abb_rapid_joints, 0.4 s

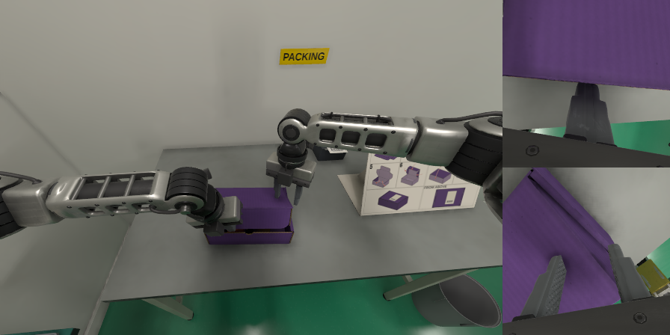R joints 81 28 -95 93 89 -87 94, 422 -99 147, -15 -4 -99, -47 -87 10, 45. L joints 63 38 -87 124 -124 74 -95, 347 54 121, 16 -26 -95, -3 -97 25, 0. Torso joints 486. Base. Head 0 45. Camera 121 0 562, 71 0 -71, 0 -100 0
T_ROB_R: MoveAbsJ [81.3,27.8,-94.5,92.8,88.7,-87.3,94.1], vmax, fine, tool0;
T_ROB_R: g_MoveTo 44.6;
T_ROB_L: MoveAbsJ [62.6,38.5,-87.1,123.7,-123.9,74.3,-94.8], vmax, fine, tool0;
T_ROB_L: g_MoveTo 0.0;
Set_torso [486.4];
Set_base [0.0,0.0,0.0];
Set_head [0.1,44.9];

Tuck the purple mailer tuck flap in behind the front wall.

T_ROB_R: MoveAbsJ [80.8,27.9,-96.8,93.7,88.2,-85.0,94.9], vmax, fine, tool0;
T_ROB_R: g_MoveTo 44.5;
T_ROB_L: MoveAbsJ [61.5,38.3,-87.9,122.2,-125.5,72.8,-95.5], vmax, fine, tool0;
Set_torso [485.6];
